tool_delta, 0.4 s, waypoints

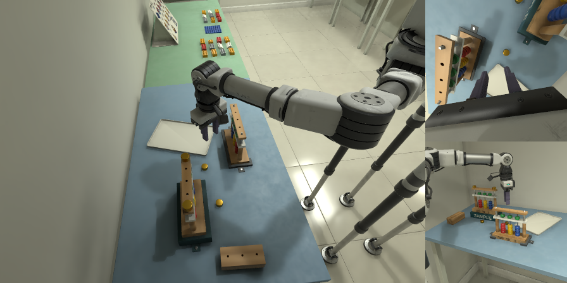R -27 556 533, 0 100 1, -74 1 -68, 35. Base. Camera 1521, -3 75 67, 100 4 0

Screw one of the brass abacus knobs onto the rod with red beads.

R496537588499500448500
